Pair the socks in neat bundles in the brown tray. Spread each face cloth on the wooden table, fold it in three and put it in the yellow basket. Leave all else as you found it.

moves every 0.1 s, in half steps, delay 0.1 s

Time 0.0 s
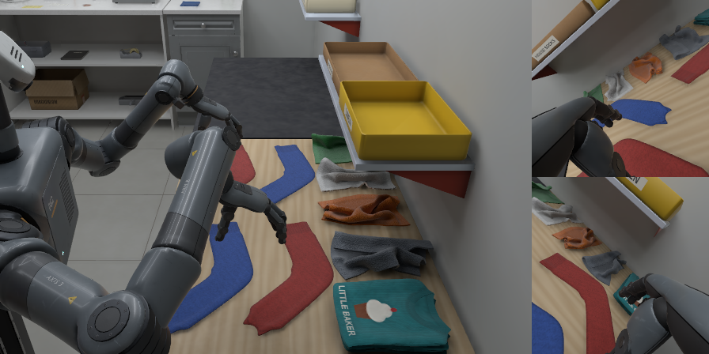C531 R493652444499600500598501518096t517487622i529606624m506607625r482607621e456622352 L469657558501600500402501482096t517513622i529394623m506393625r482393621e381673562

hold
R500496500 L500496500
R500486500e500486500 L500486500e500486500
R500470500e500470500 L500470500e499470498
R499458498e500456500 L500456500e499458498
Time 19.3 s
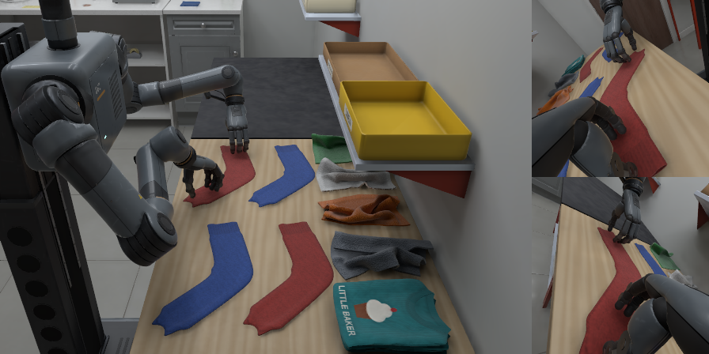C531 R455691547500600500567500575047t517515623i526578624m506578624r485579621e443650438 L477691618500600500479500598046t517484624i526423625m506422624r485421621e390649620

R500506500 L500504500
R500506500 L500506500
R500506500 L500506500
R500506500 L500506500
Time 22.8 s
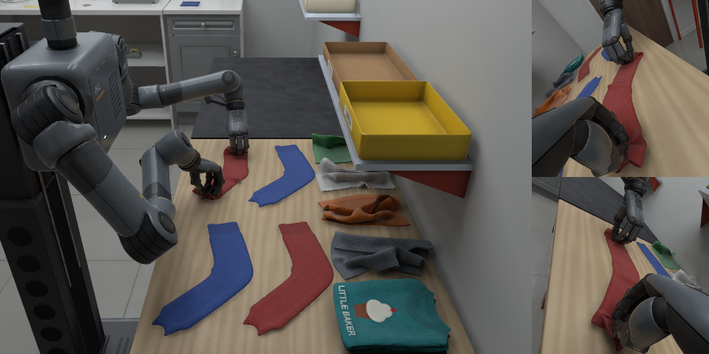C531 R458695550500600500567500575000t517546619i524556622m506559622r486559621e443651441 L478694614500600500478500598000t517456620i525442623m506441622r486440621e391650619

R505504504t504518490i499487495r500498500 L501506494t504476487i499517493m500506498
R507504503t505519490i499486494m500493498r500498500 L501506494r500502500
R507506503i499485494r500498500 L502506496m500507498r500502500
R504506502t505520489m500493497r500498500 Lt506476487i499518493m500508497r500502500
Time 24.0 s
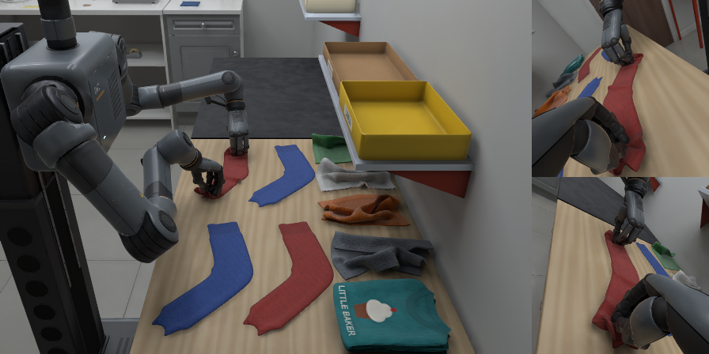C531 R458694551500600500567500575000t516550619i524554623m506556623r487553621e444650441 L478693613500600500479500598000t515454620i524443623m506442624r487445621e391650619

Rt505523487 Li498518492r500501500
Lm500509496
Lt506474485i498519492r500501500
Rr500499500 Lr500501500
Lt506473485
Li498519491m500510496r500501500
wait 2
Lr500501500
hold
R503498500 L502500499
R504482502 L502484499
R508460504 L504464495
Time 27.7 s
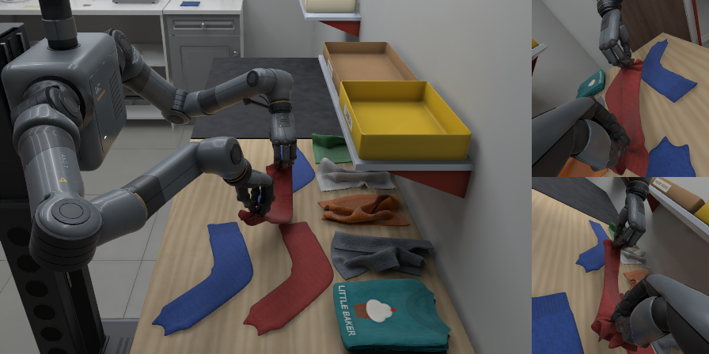C531 R495667482500600500567500575000t516551619i524555624m506556624r487552621e424609392 L513666540499600500479500598000t515452620i524445624m506442624r487449621e438649600

R529502432e483454487 L529502432
R529502432e486460491 L529502432
R531504430 L529504432
R530504429 L530504429
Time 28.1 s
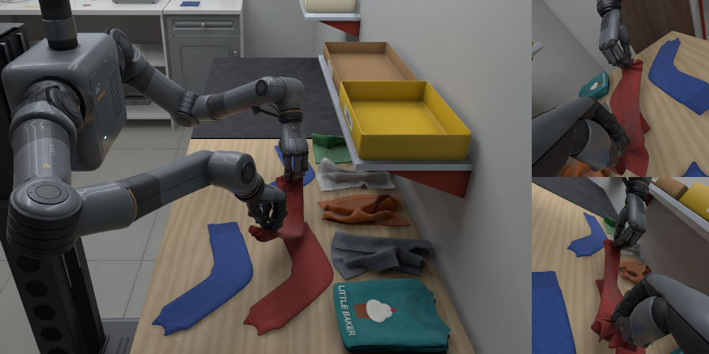C531 R502667467500600500567500575000t516551619i524555624m506556624r487552621e420601389 L520667525499600500479500598000t515452620i524445624m506442624r487449621e447647590

R530504429 L530504429502500499500
R530504429 L530504429
R530504429 L530506429
R530506429 L529506427
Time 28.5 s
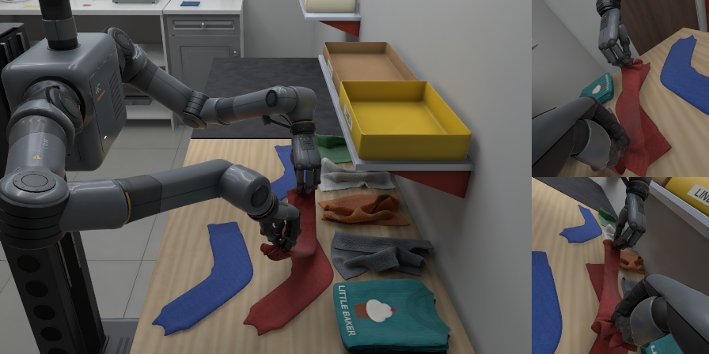C531 R508668452500600500567500575000t516551619i524555624m506556624r487552621e419598389 L527668510499600501479499598000t515452620i524445624m506442624r487449621e454643579

R530506426 L529506427
R526506434498500501500 L525506435e527468458
R520506449 L520506449e525466477
R513504471 L513502471e517476490
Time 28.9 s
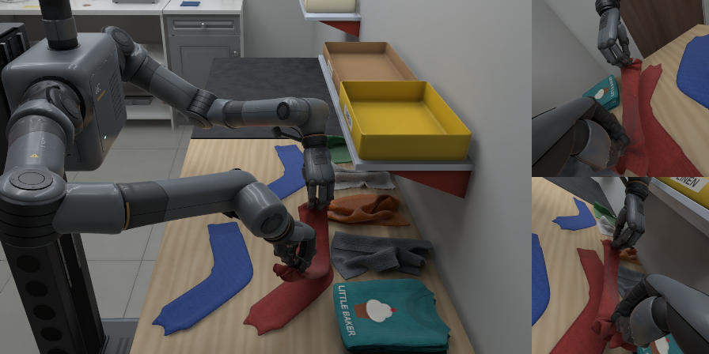C531 R514670437500600500567500575000t516551619i524555624m506556624r487552621e419598389 L532669495499600501479499598000t515452620i524445624m506442624r487449621e460636570

R506500488 Le508490497
L500500500
hold
hold
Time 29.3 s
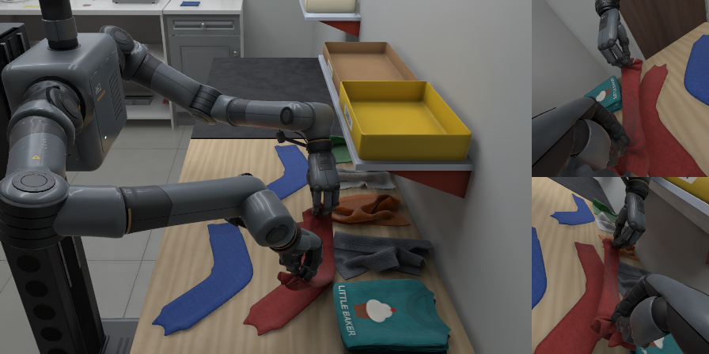C531 R515670434500600499567501575000t516551619i524555624m506556624r487552621e419599389 L534670493500600500479500598000t515452620i524445624m506442624r487449621e461634569

hold
hold
hold
R500506503 L499506498
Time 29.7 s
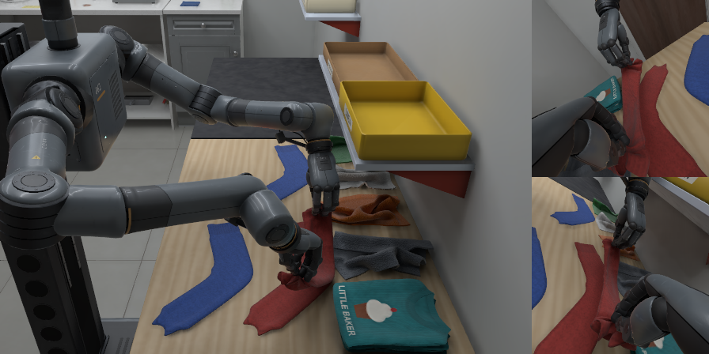C531 R515670434500600499567501575000t516551619i524555624m506556624r487552621e419599389 L534670492500600500479500598000t515452620i524445624m506442624r487449621e461634569

R500514503 L499514496e502496506
R500524503 L501522494e504490512
R502530503503500500500 L502526496499498498500
R501532504 L499530496
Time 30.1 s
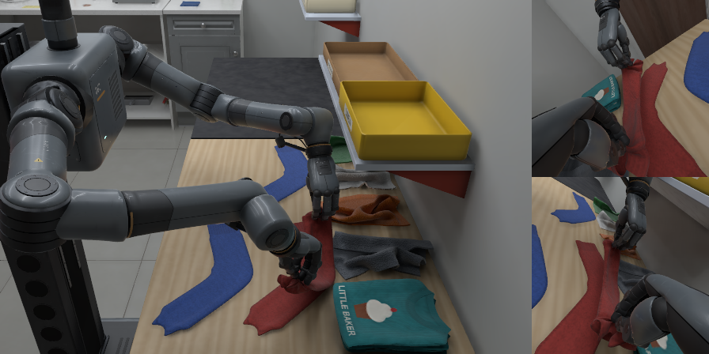C531 R515674435500600500567500575000t516551619i524555624m506556624r487552621e420600389 L534673492500600500479500598000t515452620i524445624m506442624r487449621e462633570

R501530504 L498532497
R501528504 L498528497
R499528506 L496528498
R495528504 L494528502
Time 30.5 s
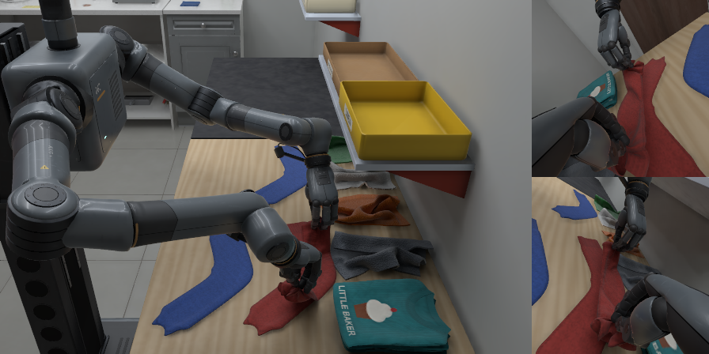C531 R516680436500600501567500575000t516551619i524555624m506556624r487552621e421604390 L533680491500600500479500598000t515452620i524445624m506442624r487449621e461635569

R491526504 L491528504
R485526503 L486526508
R481524504 L481524509
R478522504 L480522510
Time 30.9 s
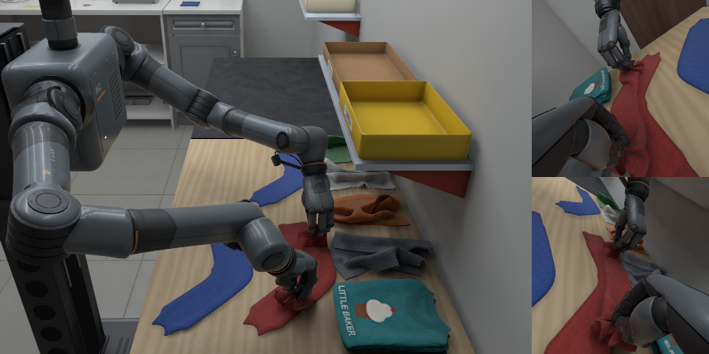C531 R513686436499600501567500575000t516551619i524555624m506556624r487552621e421607390 L531686492500600500479500598000t515452620i524445624m506442624r487449621e459638570

R476522505 L480520510
R475520503 L478520511
R476518500 L478518514
R478514501 L481512511
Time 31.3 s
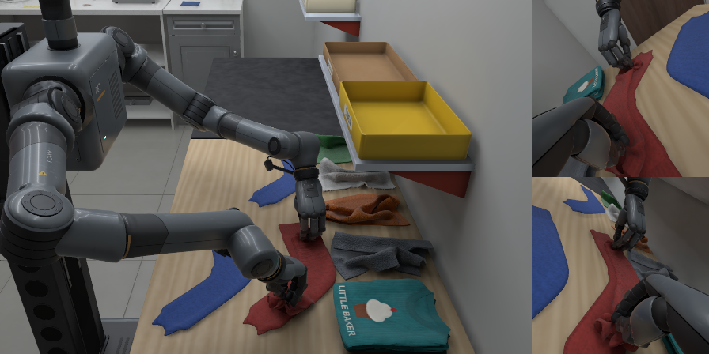C531 R508691437500600501567500575000t516551619i524555624m506556624r487552621e418607389 L527690494500600500479500598000t515452620i524445624m506442624r487449621e455642574

R484508502 L486508508
R491504501 L494504505
R498502501
hold
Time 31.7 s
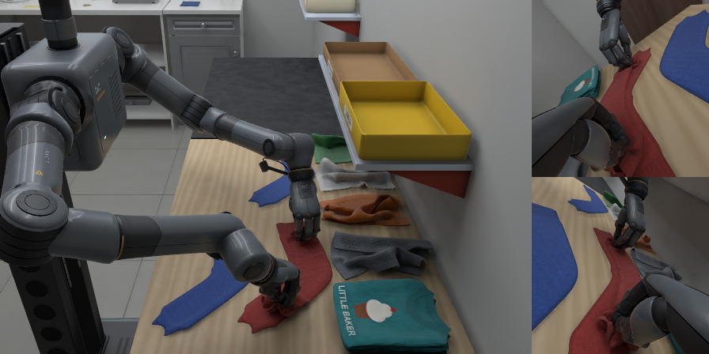C531 R505692437500600501567500574000t516551619i524555624m506556624r487552621e416606389 L524691495501600500479500598000t515452620i524445624m506442624r487449621e453644576

hold
hold
R499500498 L498500501
R498500497t506523486 L498500504
R494500495t504514492i499487494m500493497r500502500 L499500506t505483491i499514494m500509496r500498500
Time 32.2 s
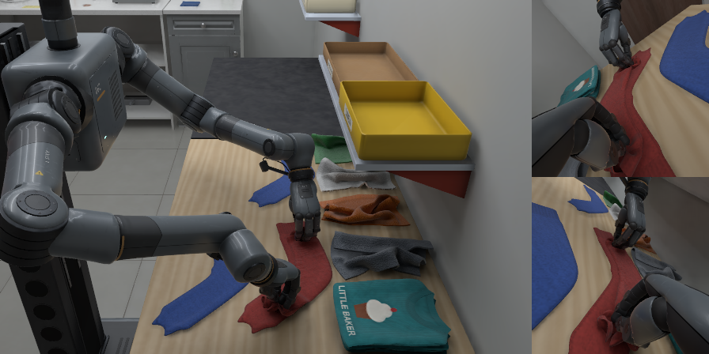C531 R505693437500600501567500575000t516551619i524555624m506556624r487552621e416606389 L524691496500600500479500598000t515452620i524445624m506442624r487449621e453644577

R494500495t502498500i500497498m500498499r500505500 L497500507t503499499i500504498m500503498r500495500
R494500495t501483505i501506501m500505501r499508499 L497500507t502515503i501494501m500497500r499492499
R493500493i500504501m500504501r499506500 L497500507t502514504i500496501m500499500r499494500
R493500493499500498500t501481504i501508501m500508501r499508500 L499500506t502519503i501490501m500494500r499491500
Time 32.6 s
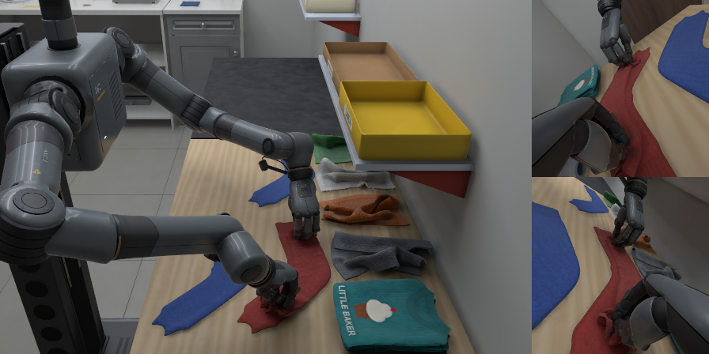C531 R504692436500600501567500575000t516542621i524557624m506558624r487557621e415605388 L524692497500600500478500598000t516458622i524443624m506441624r487443621e453644578

R495500494t500493501i500503500m500502500r500503500 L499500506t500508501i500496500m500498500r500496500
R496500495t500493500i501507500m500506500r499507500 L497500507t500508500i501493500m500494500r499493500
R496500495t500499500i500502500m500501500r500502500 L497500507t500501500i500498500m500498500r500498500
R496500495t500494500i501507500m500507500r499507500 L499500506t500505500i501494500m500494500r499494500
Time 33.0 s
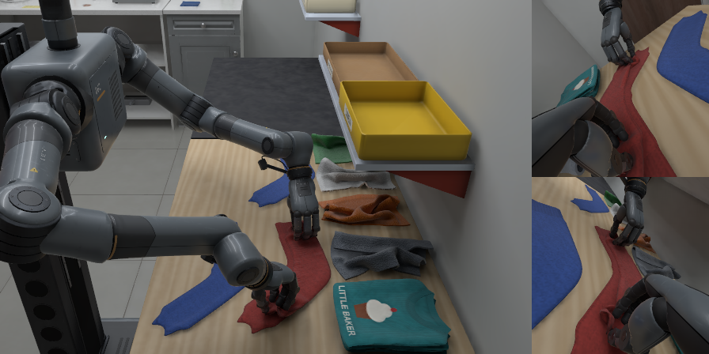C531 R503693435501600500567500575018t517530624i525564624m506564625r486564621e414604388 L523692498500600500479500598019t517471624i525436624m506436624r486436621e452645579

R495500496t500498500i500502500m500502500r500502500 L499500506t500502500i500498500m500497500r500498500
R495500496t500493500i501507500m500507500r499507500 L499500506t500506500i501494500m500493500r499494500
R496500498t500498500i500501500m500501500r500501500e499490498 L499500506t500502500i500498500m500498500r500498500
R498500497t500493500i501506500m500506500r499506500 L499500506t500507500i501494500m500494500r499494500
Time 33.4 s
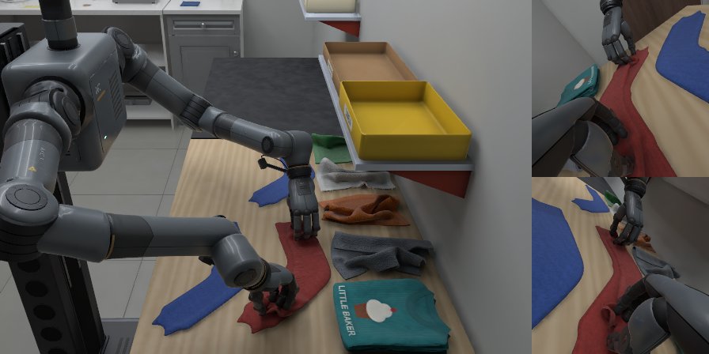C531 R502693434501600500567499574029t517524624i526570624m506570625r485570621e414603388 L523692500500600500479500598030t517476623i526430624m506430624r485430621e452645580

R498500497t500498500i500501500m500501500r500501500 L499500506t500503500i500498500m500498500r500498500
Rt500493500i501507500m500507500r499507500 Lt500507500i501494500m500494500r499494500
Rt500498500i500502500m500501500r500502500 L498500504t500503500i500498500m500498500r500498500
R499498498t500493500i501507500m500506500r499507500 L498500504t500507500i501494500m500494500r499494500
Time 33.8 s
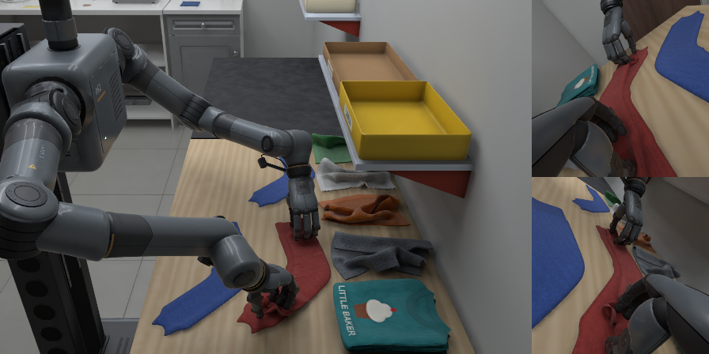C531 R502693433501600500567500575038t517520624i526574624m506574625r485574621e414602388 L523692500500600500479500598038t517480623i526426625m506426624r485426621e452646581

Rt500498500i500501500m500501500r500501500 L499498506
R498494501t500493500i501506500m500507500r499506500 L501494504
R498490501t500499500i500501500m500502500r500501500 L501490504
R500482500t500494500i501507500m500507500r499506500 L501480504t500503500i500497500m500497500r500497500
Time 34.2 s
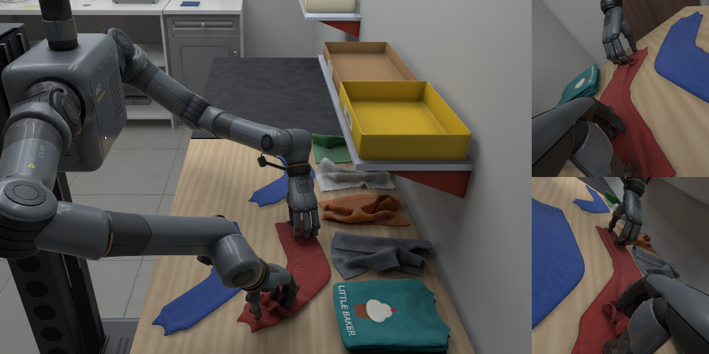C531 R502691433501600500567500575049t517514624i526579624m506580625r484580621e413601387 L523691501500600500479500598048t517486623i526421624m506421624r485421621e451645582

R500474500t500499500i500502500m500501500r500502500 L501474504
R500468500t500493500i501507500m500506500r499507500 L500468503
R498466501t500498500i500501500m500501500r500502500 L500468503t500502500i500498500m500498500r500498500
R500472500t500493500i501506500m500507500r499506500 L500472503t500502500i500498500m500498500r500498500
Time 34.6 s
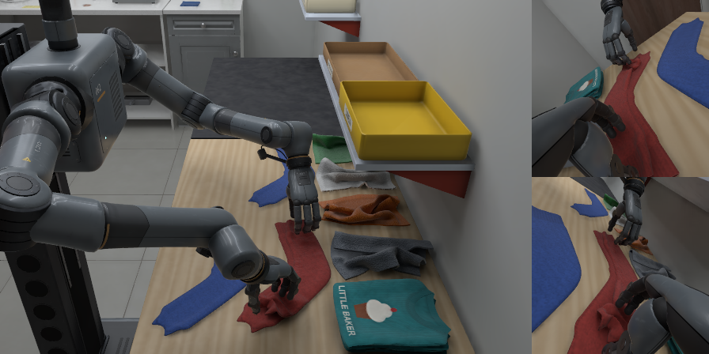C531 R502685433501600500567500575058t516509624i527584625m506584625r484585621e412597387 L523684502501600500479500598053t517488623i527418624m506418624r484418621e452644583

R500480500 L500480503t500502500r500498500
R498490501 L500488500
R500496500
hold
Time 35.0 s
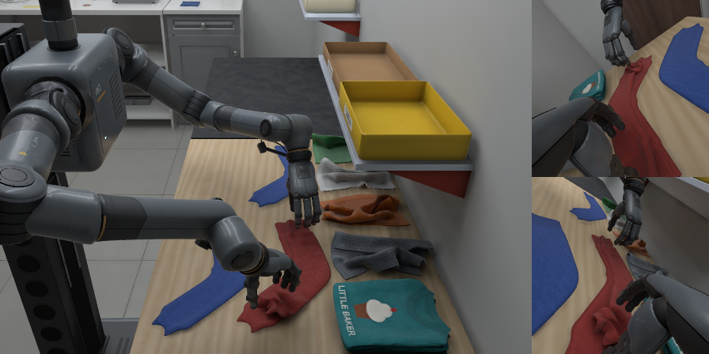C531 R502682433501600500567499575067t516505624i527588625m506589625r484589621e412595387 L523682502500600500479500598056t517490623i527417624m506417624r484417621e453643583

hold
R502500503498504501500
R506500505498506501500t500502500i500496500m500497500r500497500
R509502509500510500500t500504500m500495500r500496500
R511502509500512500500i499494500r500495500
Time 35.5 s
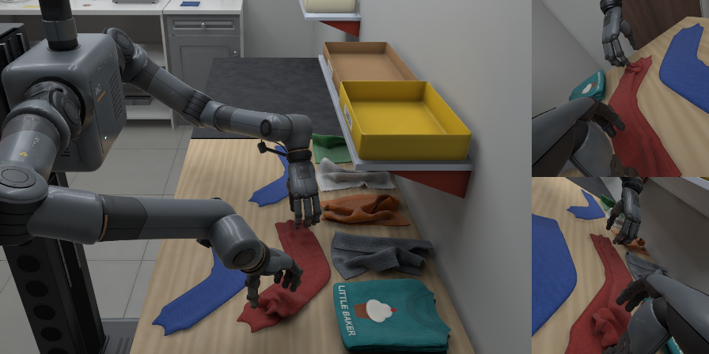C531 R503682434500600500569500572065t516505624i527586625m506588625r484587621e412596387 L523682502500600500479500598057t517490623i527417624m506417624r484417621e453643583

R511502512500512500500t500504500m500495500r500495500
R511502512500512500500t500503500i499495500m500495500r500495500
R510504510500512500500t500504500i500496500m500495500r500495500
R509504509500510500500i500495500m500495500r500495500
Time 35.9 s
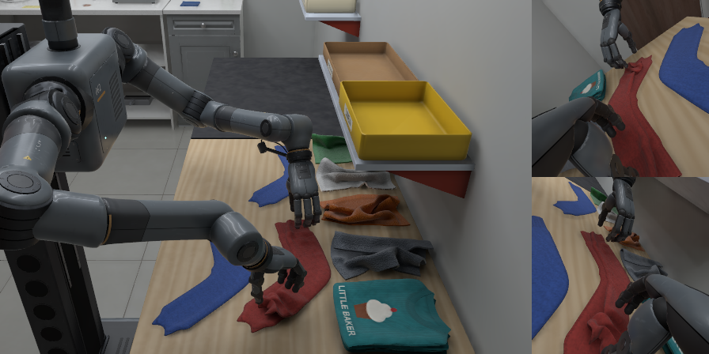C531 R505683436500600500575501567056t516509624i527581625m506582625r484582621e413598387 L523682502500600500479500598057t517490623i527417624m506417624r484417621e453643583

R509506509500508500500t500504500i500496500m500495500r500495500
R507506507500508500500t500506500i500495500m500494500r500495500
R505506504500506500500t500504500i500495500m500495500r500495500
R504508505500506500500t500506500i500495500m500494500r500495500
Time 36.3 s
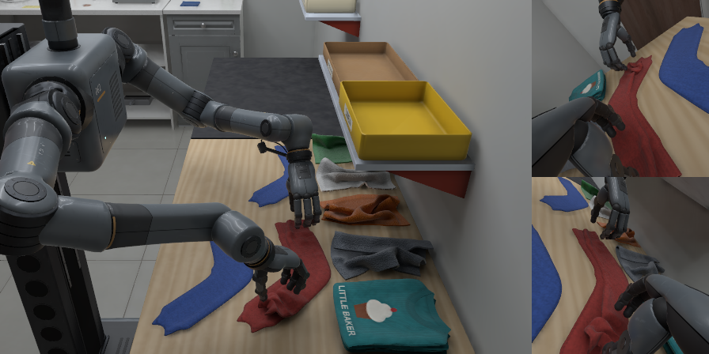C531 R507684438499600500579501561046t517514624i526576625m506576625r485576621e414601388 L523682502500600500479500598057t517490623i527417624m506417624r484417621e453643583

R502508503i500496500r500496500
R501510502t500505500
R500512500t500505500
R500516500t501508499i500496500m500498499
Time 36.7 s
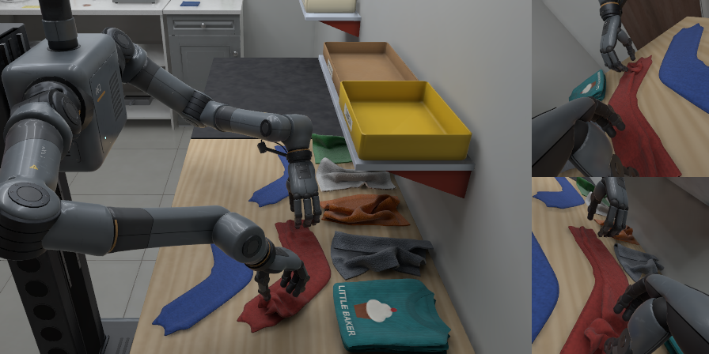C531 R507686438499600500581501559034t517520624i526571625m506570625r485571621e414603388 L523682502500600500479500598057t517490623i527417624m506417624r484417621e453643583

R500522500t500502500i500499500m500500499
R500524500
R500520500i500502500m500501500
R500514500
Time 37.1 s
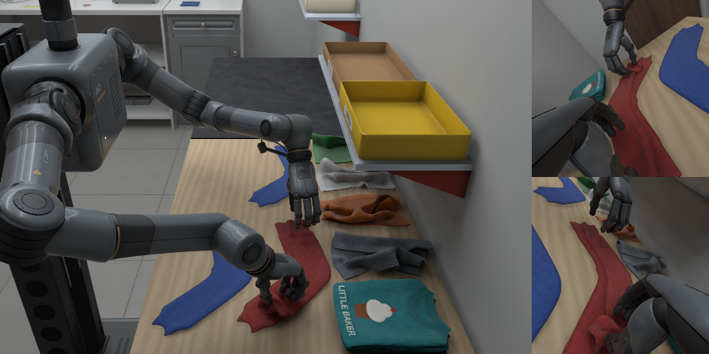C531 R507690438499600500581501559029t517524624i526569625m506570624r485570621e415606388 L523682502500600500479500598057t517490623i527417624m506417624r484417621e453643583

hold
R500502500
hold
hold
hold
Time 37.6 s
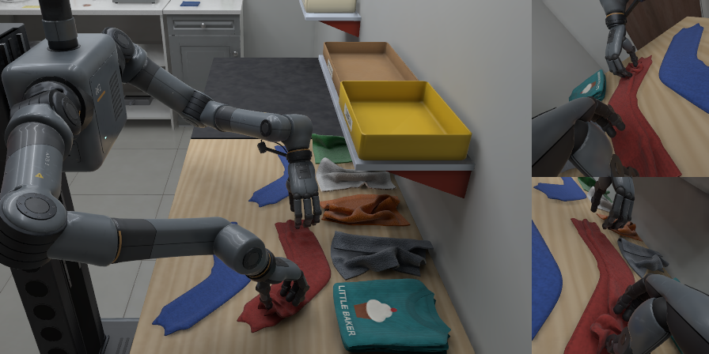C531 R507692438499600500581501559031t517523624i526570625m506570624r485570621e415607388 L523682502500600500479500598057t517490623i527417624m506417624r484417621e453643583

R498500501
R498502501
R500504500
R500504500
R500504500
R500504500
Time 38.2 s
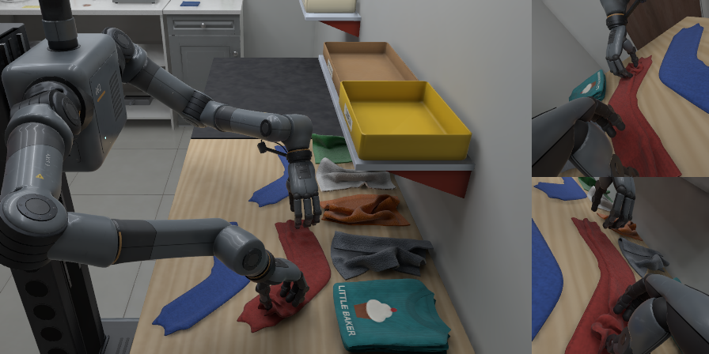C531 R507693438499600500581501559031t517523624i526570625m506570624r485570621e415608389 L523682502500600500479500598057t517490623i527417624m506417624r484417621e453643583

R500504500
hold
R500504500
Rt500498499i500502500m500502500r500502500
R498502497t500497499i500503500
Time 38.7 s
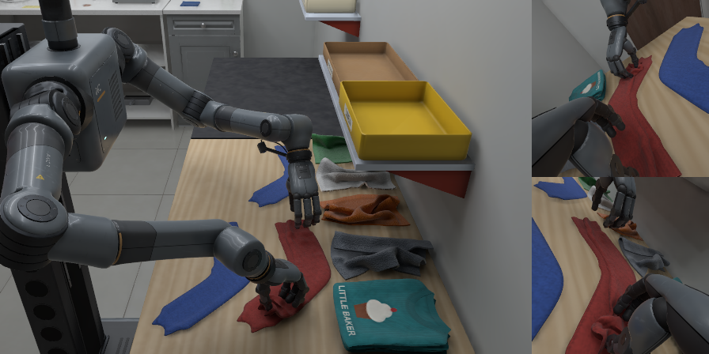C531 R507694438499600500581501559030t517523624i526570624m506570624r485570621e415608389 L523682502500600500479500598057t517490623i527417624m506417624r484417621e453643583

R495502496t500497500i500504501m500503501r500502500
R495502496t500495500i500505500m500505500r500503500
R496504498i501506500m500506500r500504500
R496504498t500496500i501507500m500507500r500504500
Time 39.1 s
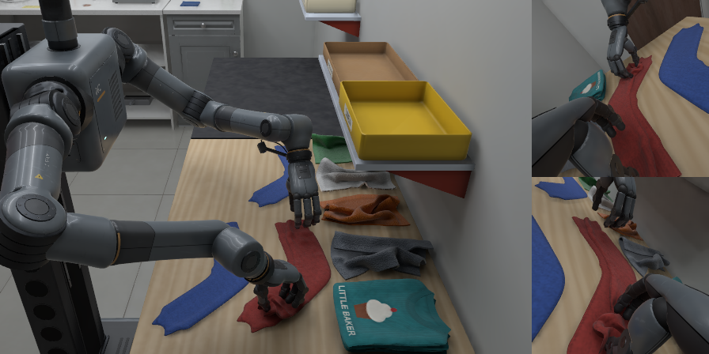C531 R506694438499600500581501559038t517519623i526574625m506574624r485574621e415608388 L523682502500600500479500598057t517490623i527417624m506417624r484417621e453643583

R495502496500500500500i501506500
R495502496t500497500i501508500m500506500r500504500
R495504496t500497500m500505500
R495504496t500496500i501507500m500507500r500504500
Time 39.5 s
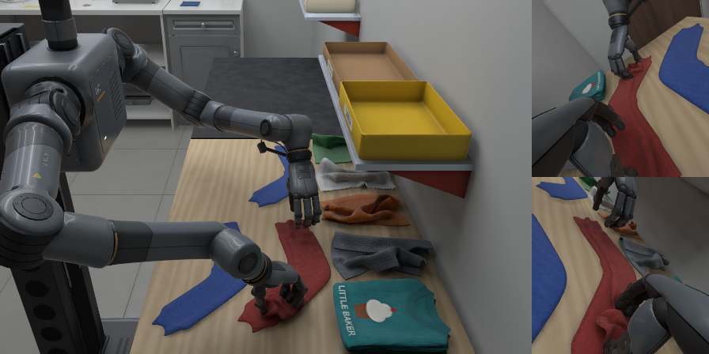C531 R505694437500600500581500559049t516516623i527581624m506581624r485578621e414607388 L523682502500600500479500598057t517490623i527417624m506417624r484417621e453643583

R495502496t500496500i501506500r500503500
R496502498t500495500i501507500m500506500r500504500
R496502498r500504500
R496504498t500496500i501506500m500505500r500505500
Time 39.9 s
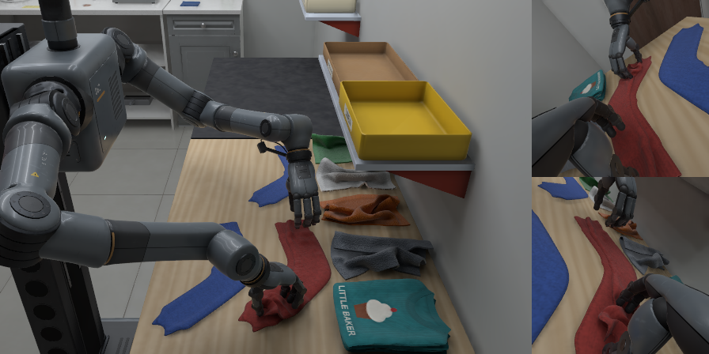C531 R505694436500600500581500559060t516511623i527587624m506587624r484582621e413606388 L523682502500600500479500598057t517490623i527417624m506417624r484417621e453643583

R496502498t500496500m500504501
R495502496t500496500i500505500m500505501r500504500
R495504496t500496500i500504500r500503500
R495504496t501496500i500505500m500504500r500504500
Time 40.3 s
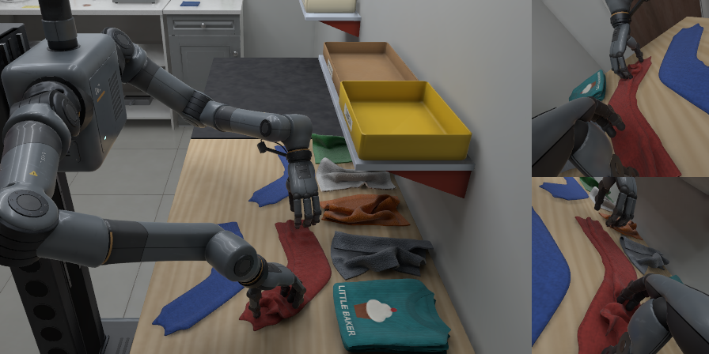C531 R504694436500600500581500559068t516507623i528591624m506591625r484587621e413605388 L523682502500600500479500598057t517490623i527417624m506417624r484417621e453643583

R495504496t501496500m500504500r500504500
R495502496t500496500i500505500m500505500r500504500
R496502498m500503500
Rt500498500i500502500
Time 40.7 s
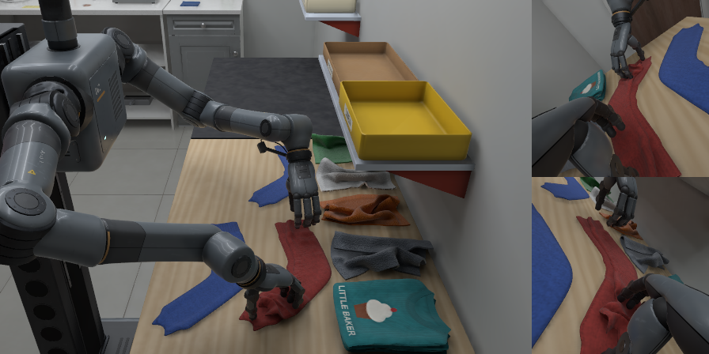C531 R503694435500600500581500559077t517503623i528595625m506596624r483591621e412604387 L523682502500600500479500598057t517490623i527417624m506417624r484417621e453643583

Ri500499500m500500501
Rm500499500
Ri500498500m500498500
Ri500498500m500498500
R499504498i500497500m500497500
R499500498 L500498503
R497492500t500502500m500499500 L496496508
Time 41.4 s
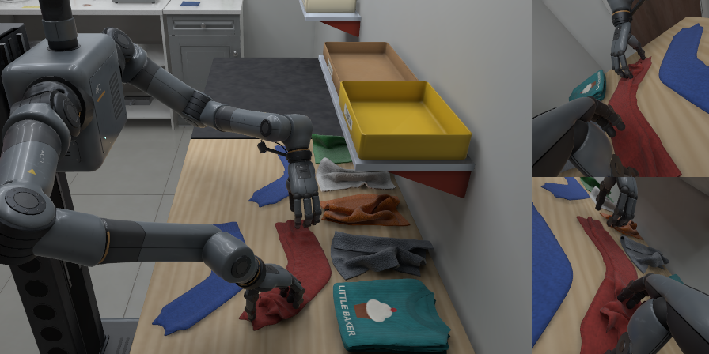C531 R503694435500600500581500559078t517501623i528595624m506595624r483593621e412604387 L523682502500600500479500598057t517490623i527417624m506417624r484417621e453643584

R497482500500498500500i500498500r500497500 L492492513
R500474500502496499500t500510501i500494501m500497500r500495500 L490490520500502503500
R501474502t500503500i500496500r500498500 L489488525
R500482500502496499500t500502500i500496500m500495500r500498500 L487490529
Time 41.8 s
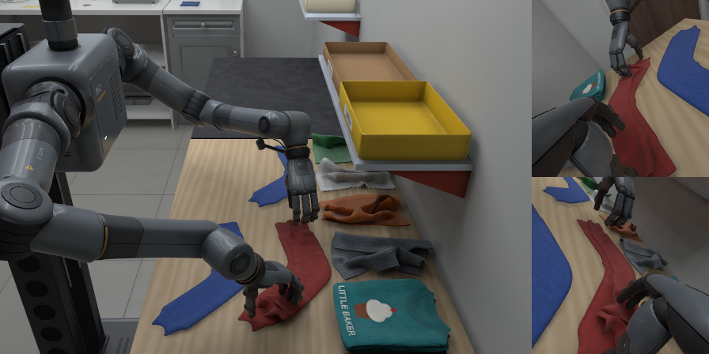C531 R502691435500600500580499560073t517504624i528592625m506594624r484590621e411601387 L522680505500600500479500598057t517490623i527417624m506417624r484417621e452644586

R498490501t500501500i500496500m500495500r500497500 L486492532
R498494501502496499500t500502500i500496500m500495500r500496500 L486492535t500499500i500501500r500501500
R497498500500496500500t500504500i500495500m500495500r500495500 L483494542t500496500i500502500m500501500r500503500
R497500500499494498500t500501500i500499500m500499500r500495500 L482494547t501486499i499507500m500503500
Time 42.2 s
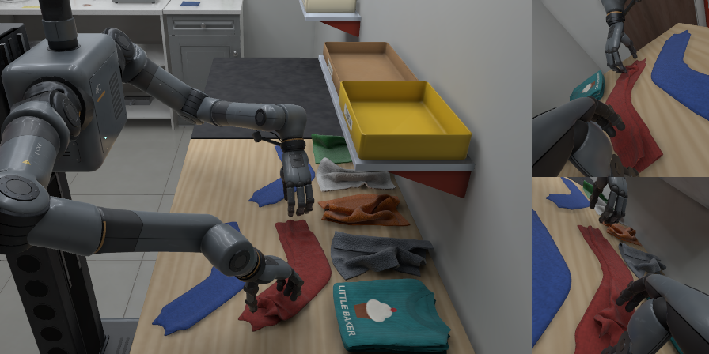C531 R502688435501600502578498563063t517507624i527586625m506587624r484586621e411599387 L518678513500600500479500598056t517489623i527417624m506417624r484417621e448645594

R496500501t500512500i500493500m500496500r500495500 L483494552t500495500i500502500m500501500
R493500500502496499500t500502500i500497500m500497500r500498500 L482494553t501487499i499508500m500505500r500504500
R493500500502496499500t500504500i500495500m500495500r500496500 L482494553t500503500i500501500m500502500r500503500
R494500499500496500500t500502500i500496500m500495500r500496500 L483496552t500499500i500502500m500501500
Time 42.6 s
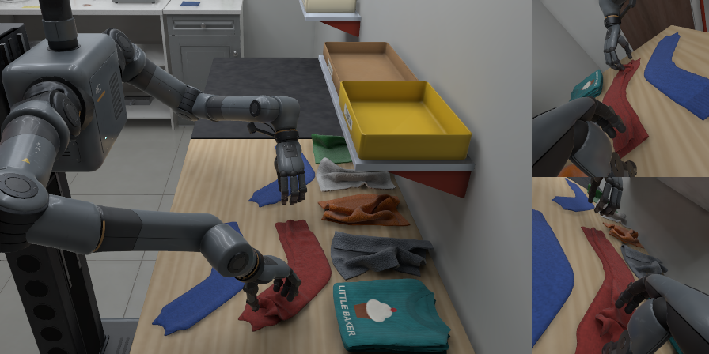C531 R501688435502600502576498565051t517514624i527580625m506584624r484581621e411598387 L515677522500600500479500598044t517480623i526422625m506419624r484420621e444645600

R497500500500496500500i500495500m500495500r500495500 L486498549t499506500i500498500m500502500
Rt500503500i500496500m500495500r500496500 L489498543t500502500i500501500m500500501
R498502501i500498500m500499500 L491500536i500500501m500501500r500503500
R498506501t501512498i499493499m500497499 L494500532t500492500i500504500m500501500
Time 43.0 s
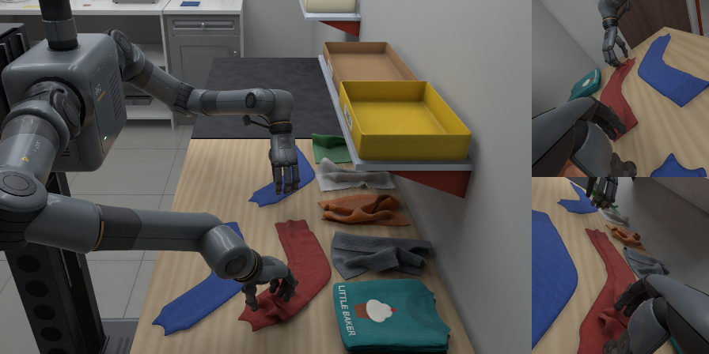C531 R501688435502600502574497567045t517516624i526576625m506578624r485576621e411597387 L512676533500600500479500598043t517482623i526423625m506422625r485422621e438645607

R500512500t500502500i500499500m500498500 L494500526t500499501i500501500m500503500
R500516500t500508499i500495500m500496500r500499500 L496500522t500493500i500506499m500503500r500503500
R499516498t499497501i500502501m500499501 L497500517t501487497i499510498m500506499r500502500
R499514498i500502500 L499500513t500499500i500501500m500501500
